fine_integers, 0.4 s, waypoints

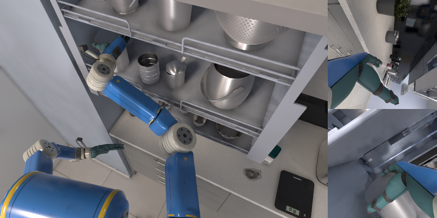R 697 211 720, 68 70 -24, 73 -68 9, 96, tips 14 -10 123, 21 90 126, 4 114 123. L 494 244 148, -2 -86 51, -62 41 66, 96, tips 15 13 123, 22 -106 124, 4 -107 125. Base. Camera 72 -205 1264, 54 19 -82, 27 -96 -4
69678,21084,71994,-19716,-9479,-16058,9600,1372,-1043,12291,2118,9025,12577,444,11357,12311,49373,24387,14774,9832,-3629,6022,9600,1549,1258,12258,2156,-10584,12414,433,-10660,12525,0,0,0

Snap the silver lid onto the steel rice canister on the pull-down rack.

69619,21107,72034,-19707,-9441,-16040,7034,1476,2918,12540,2080,7274,12576,452,9120,12592,49335,24418,14787,9818,-3628,6026,9600,1555,1264,12255,2147,-10600,12411,441,-10711,12511,-1,10,1
